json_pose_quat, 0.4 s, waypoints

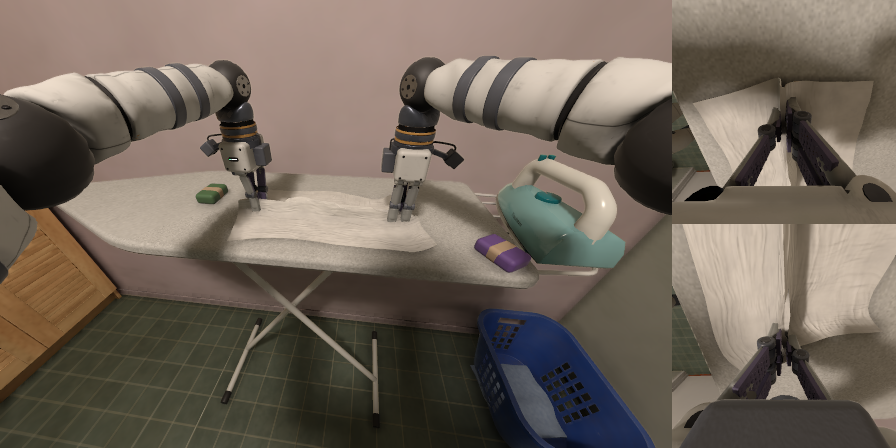R 548 -95 900, 1 0 -100, 100 -8 1, 3. L 575 214 898, 1 -1 -100, 100 -7 1, 3. Camera 152 6 1154, 82 6 -57, 7 -100 0
{"right": {"position": [0.548, -0.095, 0.900], "rotation": [0.001, 0.734, 0.679, 0.004], "gripper": 0.003}, "left": {"position": [0.575, 0.214, 0.898], "rotation": [0.004, 0.733, 0.680, 0.000], "gripper": 0.003}}

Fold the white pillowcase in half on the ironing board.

{"right": {"position": [0.549, -0.095, 0.896], "rotation": [-0.001, 0.734, 0.679, 0.003], "gripper": 0.004}, "left": {"position": [0.577, 0.214, 0.896], "rotation": [0.000, 0.732, 0.681, 0.000], "gripper": 0.004}}
